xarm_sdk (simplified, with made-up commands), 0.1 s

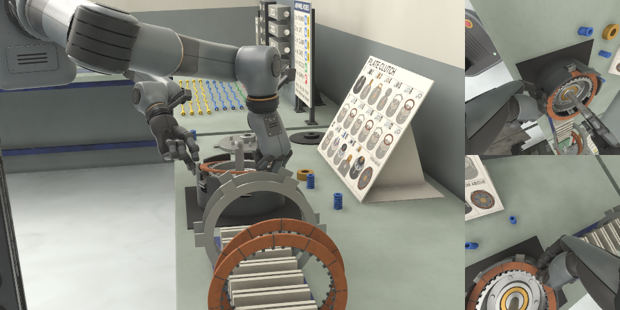R 473 -296 112, -12 61 -79, 24 -75 -62, 1, tips 17 40 123, 25 59 125, 6 57 126, -14 43 56. L 359 -134 122, 19 -98 7, 0 7 100, 0, tips 35 -78 95, 29 -110 121, 6 -40 65, -13 -38 59. Base. Camera 66 -1381 493, 29 91 -29, 95 -31 -4
right.set_servo_cartesian([473.0, -295.8, 112.4, -142.0, -3.2, 15.0])
right.set_gripper_position(13)
right.move_thumb(17.4, 40.2, 122.8)
right.move_index(24.6, 59.1, 125.4)
right.move_middle(5.6, 57.1, 126.0)
right.move_ring(-13.6, 43.0, 56.3)
left.set_servo_cartesian([358.6, -134.3, 122.0, 85.9, 0.5, 11.1])
left.set_gripper_position(0)
left.move_thumb(35.5, -77.5, 94.8)
left.move_index(29.5, -109.7, 120.8)
left.move_middle(5.6, -40.3, 64.6)
left.move_ring(-13.0, -37.7, 59.0)
base.move(0.0, 0.0, 0.0)

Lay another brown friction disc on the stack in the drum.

right.set_servo_cartesian([475.3, -311.0, 116.2, -142.0, -3.1, 15.0])
right.set_gripper_position(67)
right.move_thumb(17.4, 36.9, 122.3)
right.move_index(25.1, 64.4, 125.4)
right.move_middle(5.6, 61.7, 126.1)
right.move_ring(-13.5, 42.5, 57.2)
left.set_servo_cartesian([358.6, -134.9, 122.8, 85.9, 0.4, 11.1])
left.move_thumb(35.2, -77.3, 95.1)
left.move_index(29.6, -104.8, 122.5)
left.move_middle(5.6, -40.3, 64.5)
left.move_ring(-12.8, -37.7, 58.9)
